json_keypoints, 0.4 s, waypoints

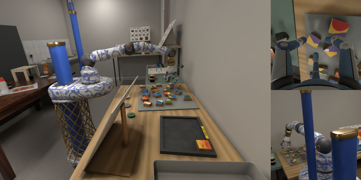R 732 126 68, 9 23 -97, -40 -88 -24, 58, tips 0 -37 146, 32 18 147, -32 19 147. Base. Camera 523 -1092 448, -9 93 -35, 100 7 -6
{"arm": {"points": [721.4, 98.3, 184.6, 747.6, 160.2, 77.8, 716.4, 91.1, 58.7], "thumb": [0.0, -37.3, 146.4], "index": [31.9, 18.3, 146.9], "middle": [-32.2, 18.7, 146.8]}, "base": [0.0, 0.0, 0.000]}

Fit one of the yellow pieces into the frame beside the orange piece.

{"arm": {"points": [721.3, 98.0, 184.8, 747.4, 159.8, 78.0, 716.5, 91.0, 58.9], "thumb": [0.0, -36.7, 146.4], "index": [31.4, 18.0, 146.7], "middle": [-32.1, 18.7, 146.9]}, "base": [0.0, 30.1, 0.000]}
